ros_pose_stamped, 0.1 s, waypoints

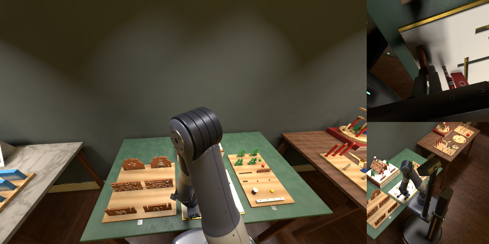R 262 47 54, 0 -30 -95, 100 -2 0, 8. Base. Camera 27 145 782, 81 -9 -59, -11 -99 0
pose: {position: {x: 0.2623, y: 0.0472, z: 0.0542}, orientation: {x: 0.708, y: 0.690, z: -0.107, w: 0.107}}
gripper: {position: 0.0076}
base: {forward: 0.0000, left: 0.0000, turn_left: 0.000}

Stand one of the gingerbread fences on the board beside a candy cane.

pose: {position: {x: 0.2626, y: 0.0486, z: 0.0478}, orientation: {x: 0.706, y: 0.688, z: -0.121, w: 0.119}}
gripper: {position: 0.0066}
base: {forward: 0.0003, left: -0.0003, turn_left: 0.000}
